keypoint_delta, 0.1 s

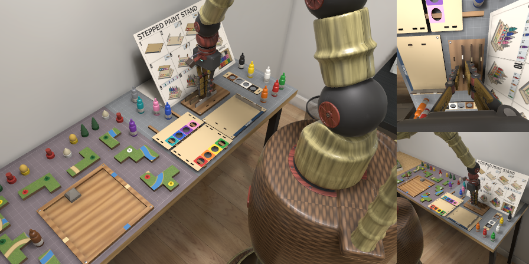R 31 863 1053, 0 100 0, -74 0 68, 14. Base. Camera 1722, 0 72 69, 100 0 0

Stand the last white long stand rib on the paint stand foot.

R500512500 B500500500
